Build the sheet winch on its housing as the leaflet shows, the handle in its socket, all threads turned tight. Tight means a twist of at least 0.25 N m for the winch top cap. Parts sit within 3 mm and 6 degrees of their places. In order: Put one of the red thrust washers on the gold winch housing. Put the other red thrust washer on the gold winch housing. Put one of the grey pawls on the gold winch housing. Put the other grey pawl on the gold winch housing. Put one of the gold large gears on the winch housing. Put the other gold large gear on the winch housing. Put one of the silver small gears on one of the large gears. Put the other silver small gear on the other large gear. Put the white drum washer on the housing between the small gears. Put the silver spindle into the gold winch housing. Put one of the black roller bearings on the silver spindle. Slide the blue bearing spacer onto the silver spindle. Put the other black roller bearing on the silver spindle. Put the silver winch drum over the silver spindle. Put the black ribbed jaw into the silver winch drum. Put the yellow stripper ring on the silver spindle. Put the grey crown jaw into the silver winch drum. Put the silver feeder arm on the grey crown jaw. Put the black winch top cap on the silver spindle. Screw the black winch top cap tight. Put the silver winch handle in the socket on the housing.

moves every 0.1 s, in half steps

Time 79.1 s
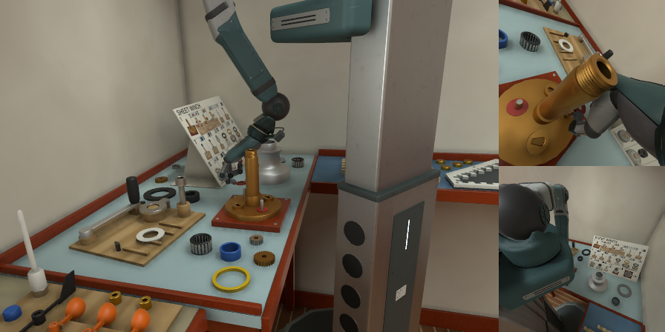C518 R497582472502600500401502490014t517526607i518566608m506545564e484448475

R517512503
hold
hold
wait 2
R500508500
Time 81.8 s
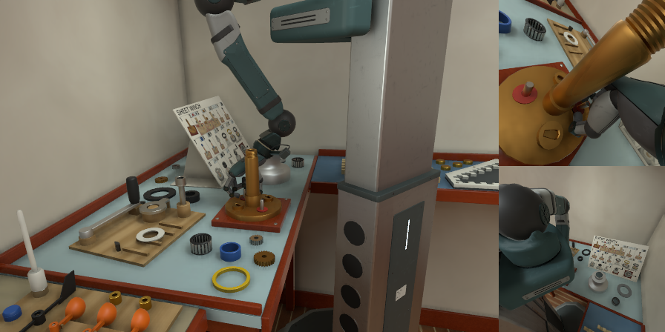C518 R498592473500600500401500490017t517524607i518567607m506545564e486461475

Rt499497499m500499505
Rm500499507
Rm500500506
R500494500m500500505
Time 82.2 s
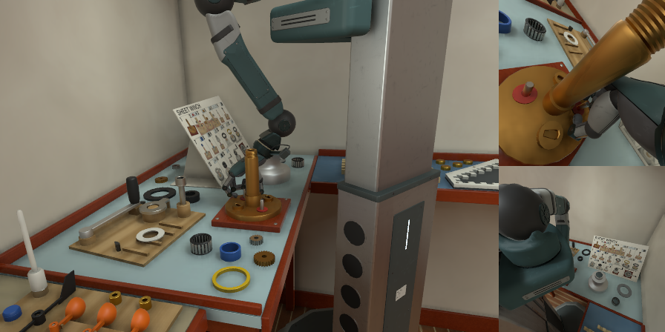C518 R498592473500600500401500490022t516521606i517572607m506543571e486461475

R499480502
R496468502501500498500
R490460501
R477458500503498495500
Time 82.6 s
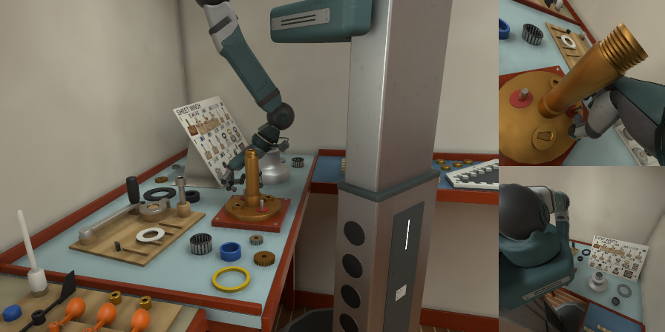C518 R497586473500600500401500490022t516521606i517572607m506543574e484455475

R457458497504496490500
R436458482506490490500
R422456459507480493500
R421460437508472498500
